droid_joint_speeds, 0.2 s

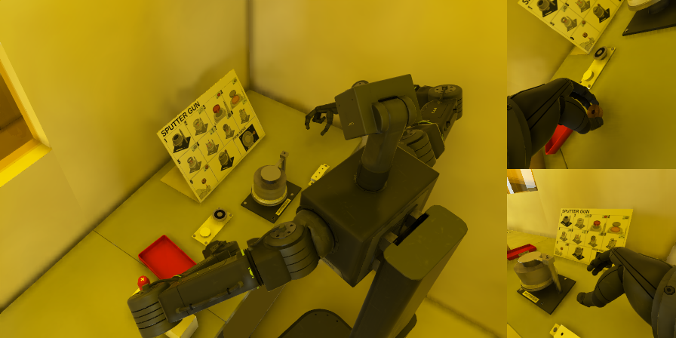R joints 51 79 -74 88 151 -46 -40, 470 -330 181, -17 67 -72, 93 35 10, 42, tips 13 12 104, 20 67 105, 5 67 105, -8 34 56, -18 33 50. L joints 58 66 -112 131 0 -58 91, 349 204 44, 0 0 -100, -98 18 0, 19, tips 13 -23 104, 21 -54 105, 5 -55 105, -9 -36 47, -18 -35 43. Torso joints 846. Base. Camera -237 588 1249, 50 -44 -75, -66 -75 0

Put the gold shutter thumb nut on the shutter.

[0.00, 0.00, 0.00, -0.01, 0.00, 0.00, 0.00, 0.48, 0.000, 0.000, 0.000, 0.000, 0.000, 0.000, 0.000, 0.000, 0.000, 0.000, 0.000, 0.000, 0.000, 0.000, 0.000, 0.40, 0.02, 0.10, 0.10, 0.66, 0.33, -0.46, 0.95, 0.000, 0.000, 0.000, 0.000, 0.000, 0.000, 0.000, 0.000, 0.000, 0.000, 0.000, 0.000, 0.000, 0.000, 0.000, 0.000, 0.000, 0.000, 0.00]
